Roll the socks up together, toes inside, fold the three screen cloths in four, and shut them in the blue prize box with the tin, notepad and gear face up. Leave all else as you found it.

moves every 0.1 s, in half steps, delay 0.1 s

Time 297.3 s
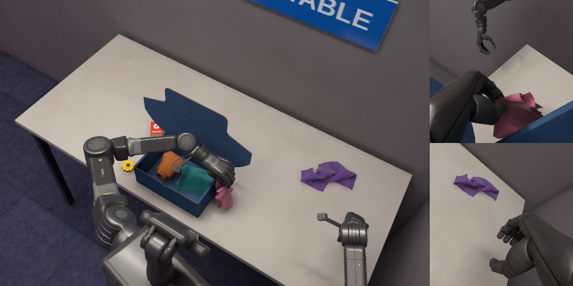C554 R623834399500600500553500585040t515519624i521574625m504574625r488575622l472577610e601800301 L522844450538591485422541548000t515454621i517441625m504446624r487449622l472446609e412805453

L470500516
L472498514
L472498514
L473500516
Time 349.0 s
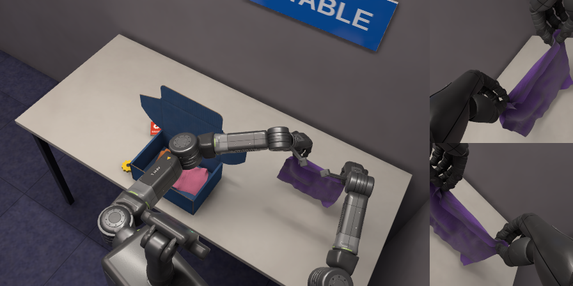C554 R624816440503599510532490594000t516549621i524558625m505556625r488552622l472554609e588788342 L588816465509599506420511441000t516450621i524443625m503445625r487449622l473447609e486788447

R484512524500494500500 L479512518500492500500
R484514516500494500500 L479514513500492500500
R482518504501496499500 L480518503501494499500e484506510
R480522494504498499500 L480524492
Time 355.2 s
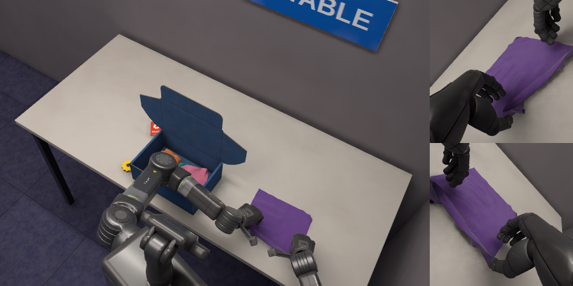C554 R587866396502600507527493596038t515521624i521573626m504573625r487574622l472575609e594818291 L549866419505600505426507433038t515480624i521427625m504427625r487426622l472424609e465819450

R503482511497506500500 L499482516499494501500
R507484518497508500500 L499486524499492501500
R510486527497508500500 L500488531497492503500
R513488530497508500500 L499488538497494503500
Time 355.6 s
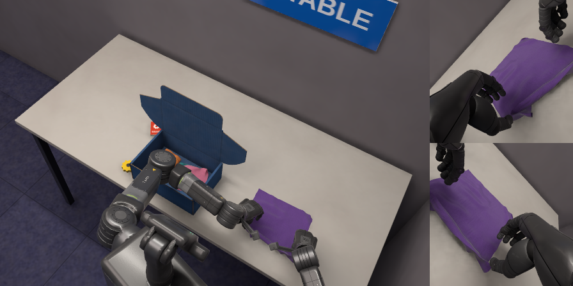C554 R589863399502600505531495595038t515521624i521573626m504573625r487574622l472575609e595818296 L549863423504600504429506430038t515480624i521427625m504427625r487426622l472424609e465818451

R514488534497506500500 L500488545499494501500
R516490538497506500500 L500492548499492501500
R514494540499506501500e499492544 L501494547499492501500
R509496525 L500494531
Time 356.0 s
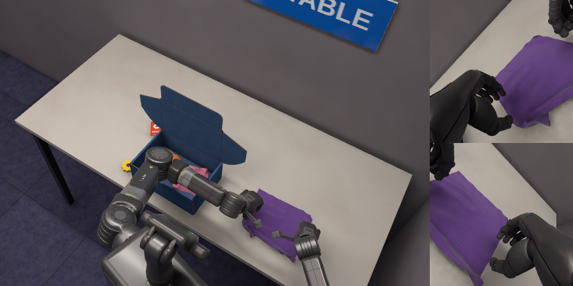C554 R592861406501600503536497593038t515521624i521573626m504573625r487574622l472575609e595817305 L549862432502600502432503427038t515480624i521427625m504427625r487426622l472424609e462816453

R503496508500502500500 L499496513
hold
hold
hold
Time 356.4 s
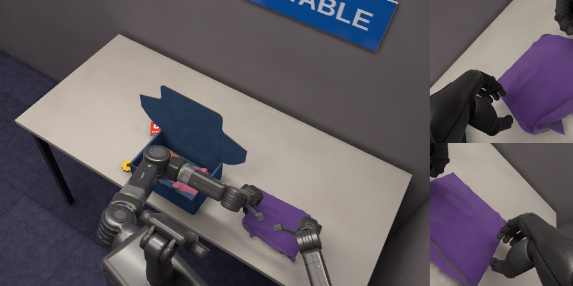C554 R593861408501600503537497593038t515521624i521573626m504573625r487574622l472575609e595817306 L550861435502600502433503426038t515480624i521427625m504427625r487426622l472424609e461815453

hold
hold
R501498499 L500498497
hold
hold
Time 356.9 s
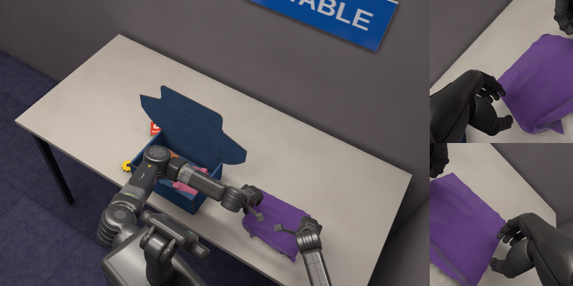C554 R593861408501600503537497593038t515521624i521573626m504573625r487574622l472575609e595817306 L550861435502600502433503426038t515480624i521427625m504427625r487426622l472424609e461815453

R499498499
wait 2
R501514504 L500516503
R506530511 L503532506500498500500
R506538514500498500500 L504538507
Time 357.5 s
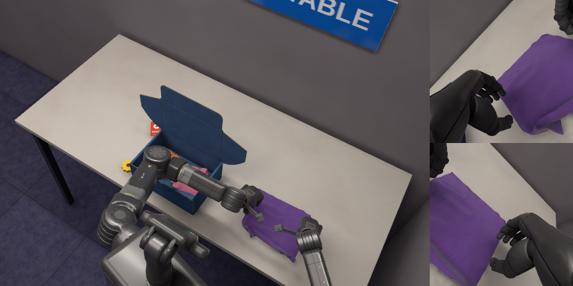C554 R594863409501600503537497593038t515521624i521573626m504573625r487574622l472575609e594818307 L550864436502600502433503426038t515480624i521427625m504427625r487426622l472424609e461817452

R504534513 L503532506e503508497
R503528508 L501528504500498500500
R501524504501498499500 L500522503
R500518503 L500518500
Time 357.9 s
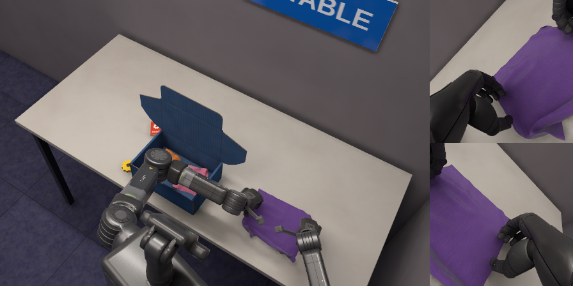C554 R595870411501600503536497593038t515521624i521573626m504573625r487574622l472575609e593821308 L551871437502600502434503425038t515480624i521427625m504427625r487426622l472424609e462819451

R500516500 L499516499
R499512499500500500500 L499514499
R499510499 L499510499
R499508499 L499506499
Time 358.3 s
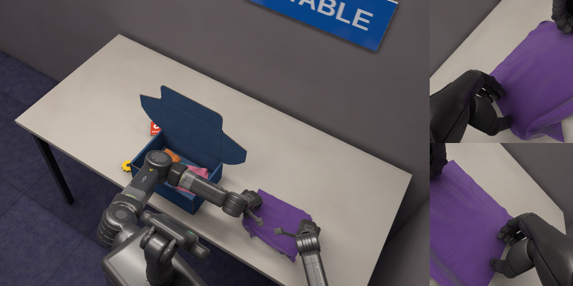C554 R595874412501600503536497593038t515521624i521573626m504573625r487574622l472575609e592822309 L551874437502600502434503425038t515480624i521427625m504427625r487426622l472424609e461820451

L499504499
R499504499
hold
Lt501500501
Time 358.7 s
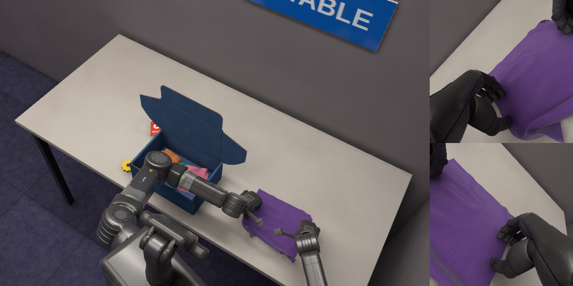C554 R595874412501600503536497593038t515520624i521573626m504573625r487574622l472575609e592822309 L551874437502600502434503425038t514480624i521427625m504427625r487426622l472424609e462821451

Rt501502500i500497500m500497500r500497500l500498500 L497504500t501498500i500502500m500502500r500503500l500502500
Rt501506499i500496499m500498499r500494500l500494500 Lt501496500r500506500l500506500
Rt500502500i500498500m500498500r500498500l500498500 Lt502486497i500507499m500504499
Rt501507499i500496499m500498499r500496500l500496500 Lt501497500i500501500m500501500r500501500l500502500
Rt501514497i500493498m500496499r500496500l500497500 Lt501489498i500505499m500504499r500503500l500503500
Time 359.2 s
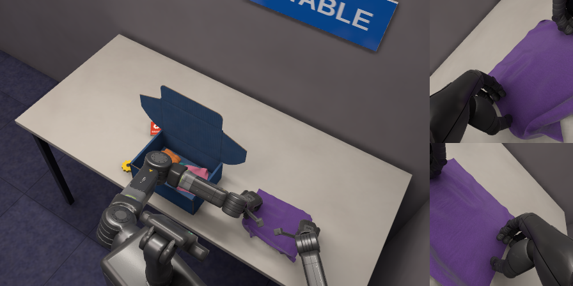C554 R595874412501600503536497593033t515523624i521570625m504571625r487570622l472572609e592822309 L551875437502600502434502425027t515472623i521432625m504430625r487432622l472430609e462821451

Rt500502500i500498500m500497500r500499500l500499500 Lt502481494i499511497m500507498r500504500l500504500
Rt500506499i500497500m500498500r500497500l500497500 Lt503474491i499515496m501509498
Rt501514496i499492498m500496499r500497500l500497500 Lt502484495i500510498r500504500l501503500
Rt502520493i499488496m500494498r500496500l500496500 Lt500499500i500502500m500503500r500504500l501504500
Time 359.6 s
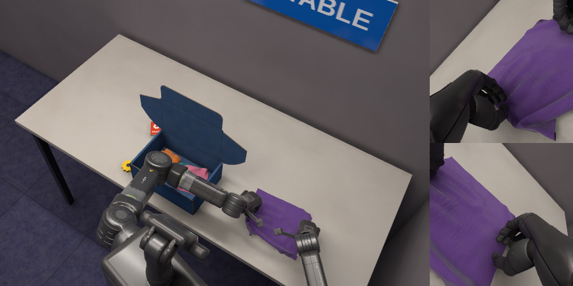C554 R595875412501600503536497593020t515532622i521565624m504567624r487566622l472568609e592823309 L551875437502600502434503425000t517453617i520443622m504438623r487435622l472433609e461821451

Rt502521492i500488496m500493498r500497500l500497500 L499498499t499504503m500502501r500505500l500505500
Rt501511496i500493498m500494499r500497500l500496500 Lt499506503i500500501m500501501l500504500
Rt501508497i500492498m500495499r500496500l500496500 Li500501501m500501501r500503500l500503500
Rt501507497i499491498m500496500r500496500l501496500 Lt500500501i500502500m500501500r500503500l500503500
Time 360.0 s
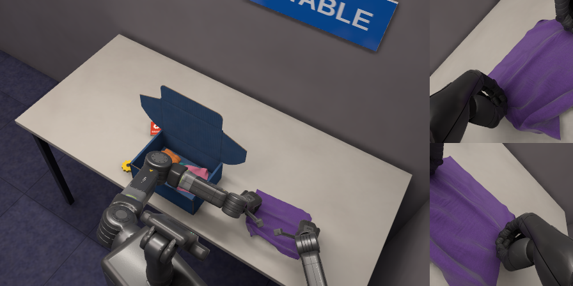C554 R595875412501600503536497593000t516550617i521556622m504559622r487562622l472563609e592823309 L551875437502600502434503425000t516457620i520442623m504440624r487441622l472439609e461821451

Rt502507498i499491498m500496500r500496500l501497500 Lt500496499i500503499m500502500
Rt502509497i499489497m500496500r500497500l500497500 Lt501487495i500508498m500505499l500502500
Rt502511496i500488496m500496499r500496500l500496500 Lt502484493i500510497m500506499r500502500
Rt503512495i500486495m500495499r500496500l500496500 Lt502484492i500511496m500506498l500502500
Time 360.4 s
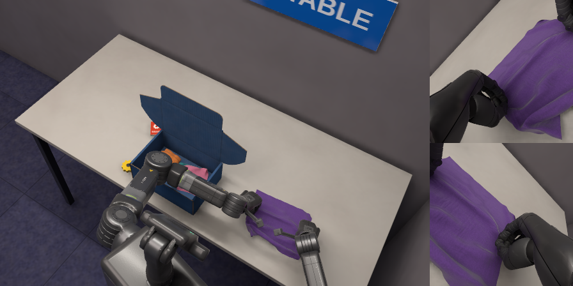C554 R595875412501600503536497593000t515550618i520556624m504556623r487557622l472559609e592823309 L551875437502600502434503425000t516453620i521444623m504444623r487443622l472442609e461821451

Rt503513494i500485494m500494498l500496500 Lt503484492i499512495m500505498r500503500l500503500
Rt503513493i499485494r500498500 Lt503484492i499513495
Rt503514493i498485494m501494498r500498500l500498500 Lm500504499r500502499l500502500
Rr500498500 Lt499511506i500497502m500497503r500503499l500503500
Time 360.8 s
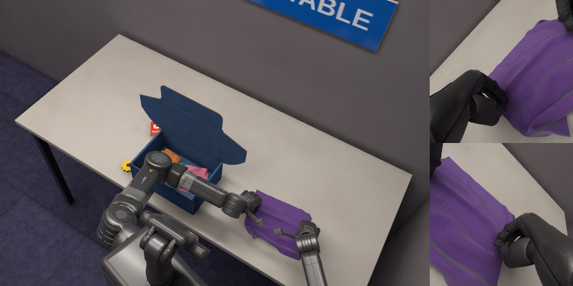C554 R595875412501600503536497593000t515551618i522555624m504554623r487553622l472555609e592823309 L551875437502600502434503425000t516451619i522444624m504447623r487446622l472445609e461821451

Ri498485494m501494498l500499500 Lt499508505i499501501m500500502r500506500l500506500
Rt503515492i498484493r500498500l500499500 Lt500505504i499502501m500502502r500505500
Rm500494497l500499500 Lt500499502i500503501m500503501r500504500
Rt503516492l500499500 Lt500497500i500504500m500504500
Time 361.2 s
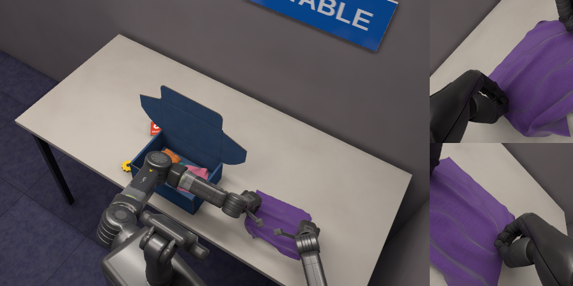C554 R595875412501600503536497593000t515551619i519555625m504554624r487551622l472553609e592823309 L551874437502600502434503425000t515457625i521446626m504448625r487452622l472450610e461821451

Ri500483493m500494497 Lt500496500i500506500m500505500
Li500507499
hold
Rl500499500 Lt502484495i499511497m500506498
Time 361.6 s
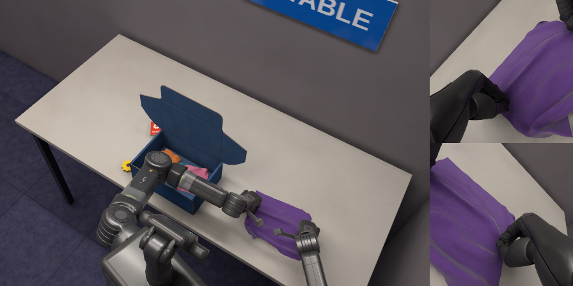C554 R595875412501600503536497593000t514551619i517556625m503554624r487550622l472553609e592823309 L551874437502600502434503425000t514457625i522448626m504452626r487453622l472451609e462821451

Lt503472488i498516493m501508496
Lt505463482i497520491m501510495
Ri503481492 Lm501509495
Li498522490
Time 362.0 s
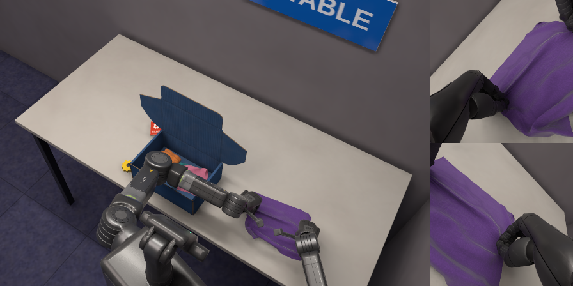C554 R595875412501600503536497593000t514551619i518556625m503554624r487550622l472552609e592823309 L551875437502600502434503425000t515453624i522448626m506454625r487453622l472451609e462821451

Rm501493497
Rr500499500 Lm498508495
Rt503516491i497484493
hold
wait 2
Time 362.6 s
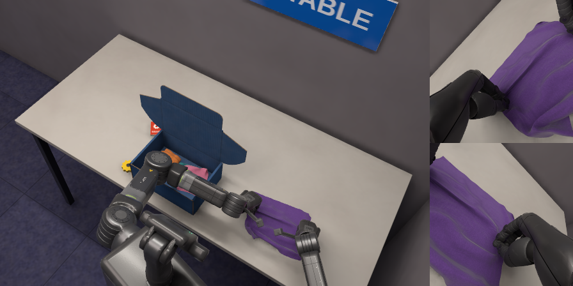C554 R595875412501600503536497593000t515552619i524553625m504553624r487549622l472552609e592823309 L551875437502600502434503425000t516453625i522448626m507454625r487453622l472451609e461821451

R497492497 L499494499
R496484496 L497486497
R499476496 L497478497
R499476496 L497474497
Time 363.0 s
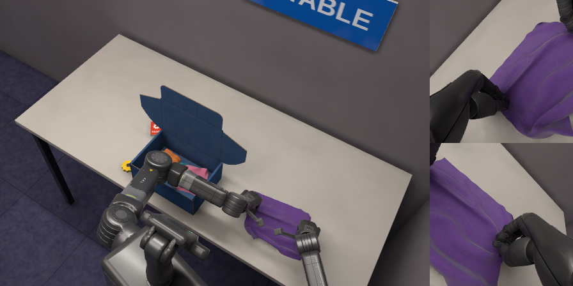C554 R595873411501600503536497593000t515552619i524553625m504553624r487549622l472552609e593822308 L551873437501600502434502425000t516453625i522447626m507454625r487453622l472451609e461820451

R497474497 L499474499
R497476497 L499476499
R499476496 L499478499t499503500i499502499m497495500r500496500l500497500
R499478496 L499478496
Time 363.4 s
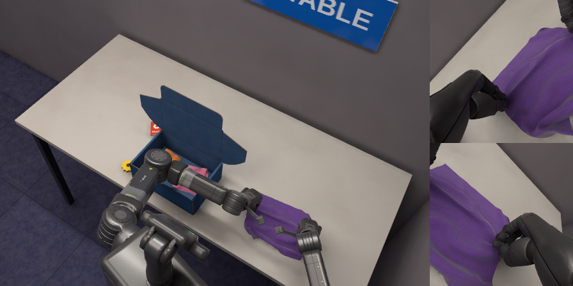C554 R595868411501600503536497593000t515552619i524553625m504553624r487549622l472552609e593820308 L551868436502600502434503425000t516453625i522446627m506454625r487452622l472450609e462818452

R497484497 Ll500497500
L499492499t500494496i499508497m499499500
R499498499
Lt500497498i500505498m499498501
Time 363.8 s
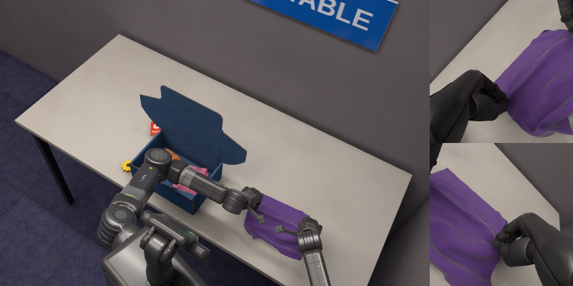C554 R595866410501600503536497593000t515552619i524553625m504553624r487549622l472552609e594819307 L551866436502600502434503425000t515454623i522447626m504453624r487449622l472447609e462818452

Lt500500499i500504499
hold
R499488496 L497488497m499497502
R496472493 L496472493e503484506
R496460490 L494460492m500498501e504478507
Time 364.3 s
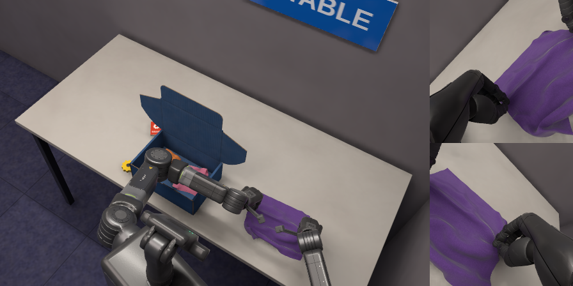C554 R595864410501600503536497593000t515552619i524553625m504553624r487549622l472552609e594818307 L551864436502600502434503425000t514457623i522448626m503450625r487449622l472447609e462816452

R494458489 L493460490
R493460487497500500500e510476496 L492460489
R493462487 L493462487499500501500i500502499
R493464487 L493464487
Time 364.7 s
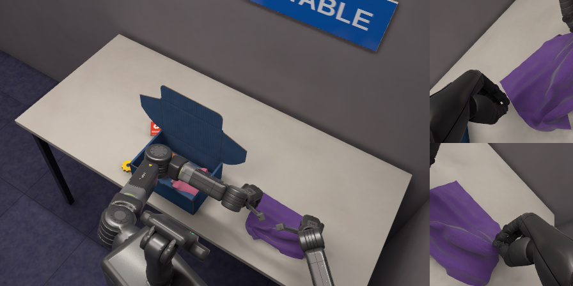C554 R594856407501600502536498593000t515552619i524553625m504553624r487549622l472552609e596814305 L549856434502600502434502425000t514457623i522448626m503450625r487449622l472447609e463813453

R492466486 L493466487
R492466486499500501500 L492468486m500501499
R491468483 L492468486
R491468483 L493468484m501501500
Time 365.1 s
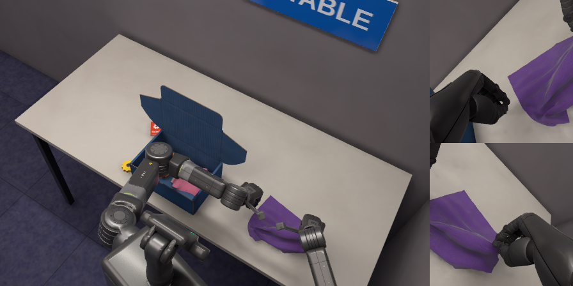C554 R592850404500600501536499593000t515552619i524553625m504552624r487549622l472552609e597811304 L548850431501600502434502425000t514457623i522448626m503450625r487449622l472447609e464811454

R491470483 L491470483499502501500
R489472483497502500500 L490474482
R490472482 L491474483
R489472480 L490474482e507484501
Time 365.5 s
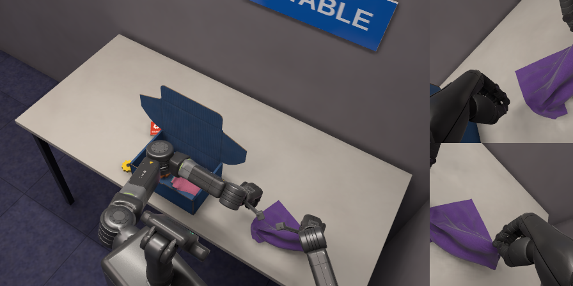C554 R591844401501600500537499593000t515552619i524553625m504552624r487549622l472552609e598809302 L547844428501600501434501425000t515457623i522448626m504450625r487449622l472447609e465809454

R490474479 L490474482
R487476479 L489476480499502501500
R487480479499502501500 L490478479
R489484483 L493484484
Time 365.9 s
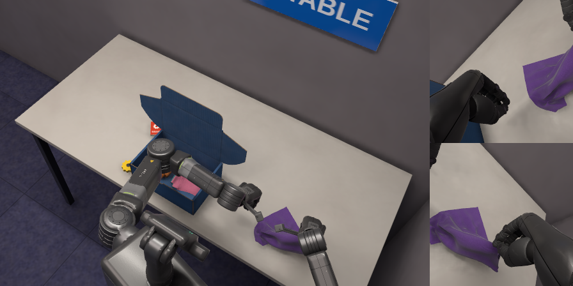C554 R589840397500600500537500593000t515552619i524553625m504552624r487549622l472552609e598807298 L545840424500600500433500426000t515457623i522448626m504450625r487449622l472447609e467806454

L496492493
hold
L497498500
hold
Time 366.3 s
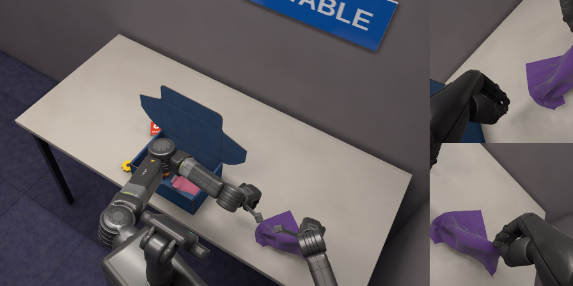C554 R588839396500600500538500593000t515552619i524553625m504552624r487549622l472552609e598807298 L545839423500600500433500426000t515457623i522448626m504450625r487449622l472447609e467806454

hold
hold
hold
hold
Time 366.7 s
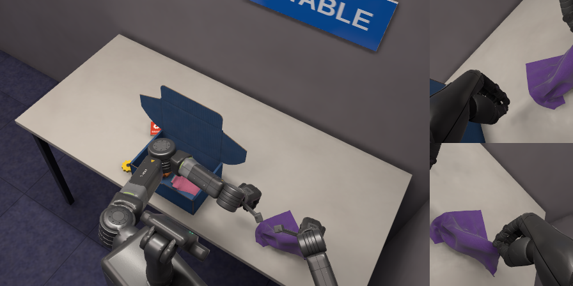C554 R588839396500600500538500593000t515552619i524553625m504552624r487549622l472552609e598807298 L544839423500600500433500426000t515457623i522448626m504450625r487449622l472447609e467806454

hold
hold
hold
R499502499t503517491i496485493m501494497 L508512500500504500500
R501508499i496484493 L517524500500506500500t500501500i499500500m500499500r500499500l500498500
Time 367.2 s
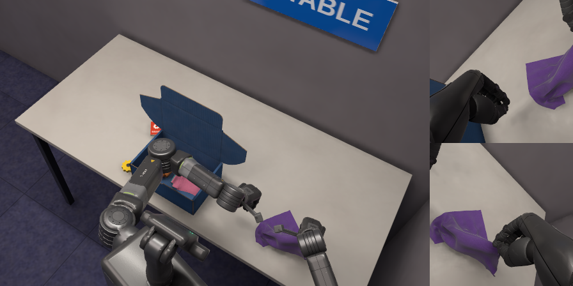C554 R588839396500600500538500593000t515553618i525552624m504552623r487549622l472552609e598807298 L545840423500600500432500426000t515457623i522448626m504450625r487449622l472447609e467806454

R501510499m501494497r500499500l500499500 L523532500500508500500t500509501i500492501m500491501r500492500l499493500
R501510499i495492496 L523532500501508499500t500506501i500495500m500495500r500496500l500496500
R500510500m500494498r500499500l501498500 L521532501501508499500t500510501i500491500m500491500r500492500l499492500
R500510500r500502500l501501500 L521530501500508497500t500503500i499498499m500498499r500498500l501497500
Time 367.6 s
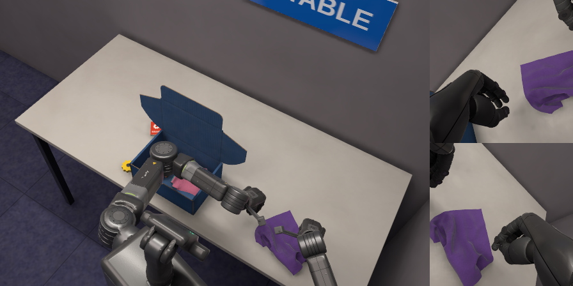C554 R589842395500600500538500593000t515558616i523546622m504551623r487548622l472551609e598808297 L550847423500600501428500430007t514464624i522442626m504443626r487443622l472441609e469810452

R500510500i497491496l500502500 L521530501500508497500t500507500i499493500m500493500r500493500l500493500
R500510500 L520530500501508499500t500502500i500498500m500497500r500497500l501497500
R501510499t504508496i498491496m501495498 L520530500501508499500t500507500i500493500m500492500r500492500l500493500
R501510499t503500501i500495497m501497499 L518528501501508499500t501502501i500499500m500497500r500497500l501497500e504506496
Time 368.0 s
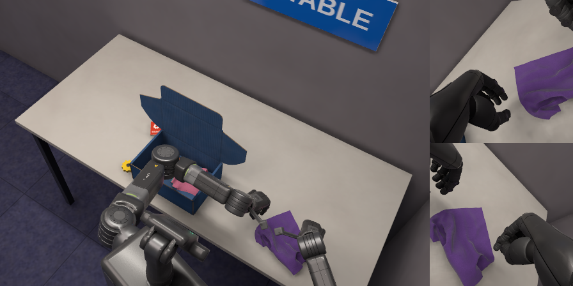C554 R590844396500600500538500593000t512558616i520546623m503550624r487551622l472552609e598809297 L555853424501600501424501435018t514470624i522436626m504437625r487436622l472435609e470813451

R500506500t502493505i502500499m501499500 L511520500t501507500i499494500m500493500r500493500l500493500
Rt501485508i502505500m501501501 Lt501510500i500490500m500490500r500490500l500489500
R497498500t500484507i501505501 L499500499499502499500t500513500i500487500m500487500r501488500l500487500
Ri501504501 Lr500491500
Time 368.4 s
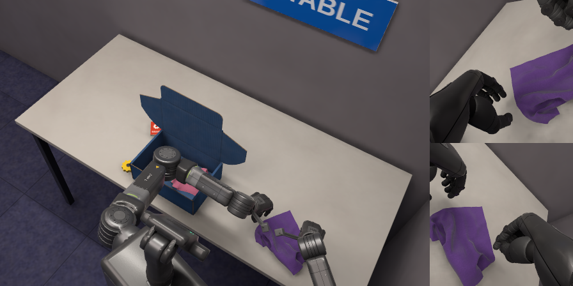C554 R590845396500600500538500593000t514558618i522548622m503551625r487551622l472553609e598809297 L557856424501600501423502437040t515481624i521425626m504425625r487425622l472422610e470813451

Rt499484506i501503502 L497498500500500500500r500495500
Rt498484505i502503502
Ri502503502 L503502500t500492500i500506500m500505500r500505500l500503500
Rt497485505i502503502 L510510501500502500500t500493500r500505500
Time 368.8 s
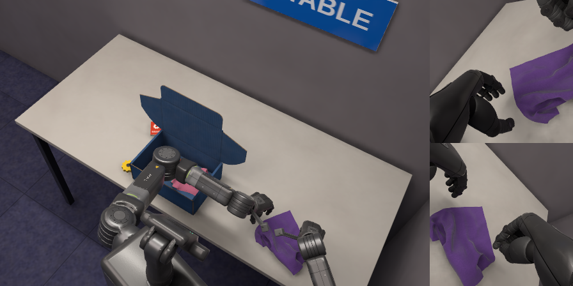C554 R590845396500600500538500593000t514557618i523548623m503551625r487551622l472553609e598809297 L557856424501600501423502437047t515484625i521423626m504422625r487422622l472419610e470813451

L513518501500504500500t500494500i500506500m500505500r500505500l500503500
L514520503500504500500t500495500i500506500m500505500r500505500l500504500
Rt496486505i502504502 L516520501500504500500t500496500i500506500m500505500r500505500
Rt496486504 L516518501500504497500t500496500i500507500m500505500r500505500l500504500
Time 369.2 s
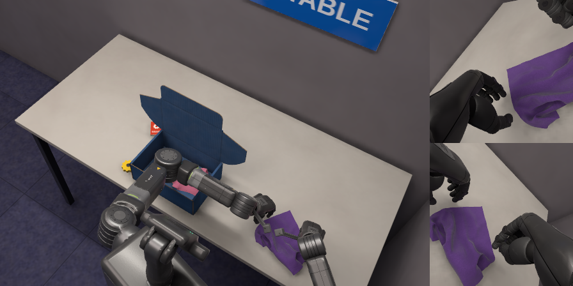C554 R590845396500600500538500593000t515556618i524548624m503550625r487551622l472553609e598809297 L560861424501600501421501439031t515476625i521431626m504429625r487429622l472424610e472815449

Rm500502501 L516520501500504497500t500495500i500507500m500505500r500505500l500504500
Rt495486504 L514520503500504500500t500495500i500507500m500505500r500505500l500504500
Ri502503502 L511516503500504500500t500495500i500507500m500505500r500505500l500504500
Lt500495500i500507500m500505500r500505500l500505500
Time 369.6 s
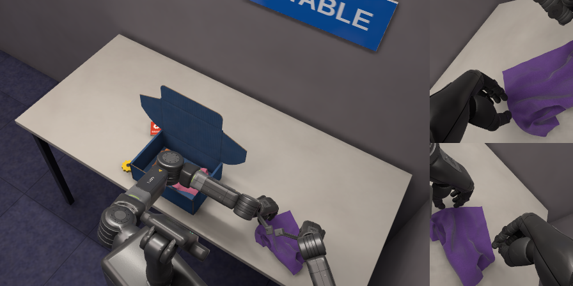C554 R590845396500600500538500593000t515554617i525549625m504549624r487551622l472553609e598809297 L564865425501600501419501441018t515470625i521440626m504435625r487435622l472429610e473817448

Lt500495500i500507500m500505500r500505500l500505500
Lt500495500i500507500m500505500r500505500l500506500
Lt500495500i500506499m500505500r500505500l500506500
Lt500495500m500505500r500505500l500506500
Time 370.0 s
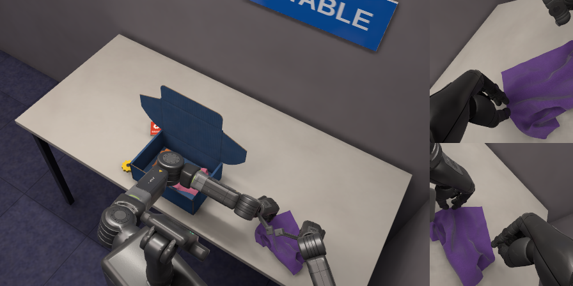C554 R590845396500600500538500593000t515553617i526551626m504548624r487551622l472553609e598809297 L564865425501600501419502441005t515464625i521448626m504442626r487441622l472436610e473817448

Ri501502501 Lt500494500m500505500r500506500l500506500
R501498499t494487504i501505501m499504502r500501500l500501500 L506498503500502500500t500503500i500491500m500498500r500498500l501500500
R508498497t494484504i501505501m499506502r500503500l500504500 L518498507500508500500i500492500r500496500
R516498496501502499500t494480505i502510502m499510502r500507500l500506500 L528498511500512500500t500503499r500496500l500498500
